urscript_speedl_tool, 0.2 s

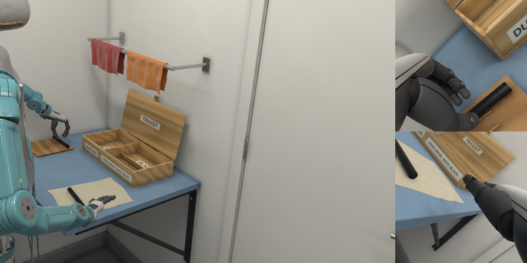R -270 856 1254, 13 91 39, 28 -42 87, 30, tips 56 104 75, 26 143 97, 4 154 102. L -602 817 1919, 3 100 3, -73 4 -68, 23, tips 15 -28 124, 21 -66 125, 4 -66 125. Base. Camera 1675, 3 36 93, 100 -9 0

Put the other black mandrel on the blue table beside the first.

speedl(in_tool([0.000, 0.000, 0.000, 0.00, 0.00, 0.00]), a=5) # right
rq_move(176) # right
set_thumb([0.000, 0.000, 0.000]) # right
set_index([0.000, 0.000, 0.000]) # right
set_middle([0.000, 0.000, 0.000]) # right
speedl(in_tool([-0.047, -0.013, 0.021, 0.00, 0.00, 0.00]), a=5) # left
rq_move(193) # left
set_thumb([0.000, 0.000, 0.000]) # left
set_index([0.000, 0.000, 0.000]) # left
set_middle([0.000, 0.000, 0.000]) # left
set_base([0.000, 0.000, 0.00])
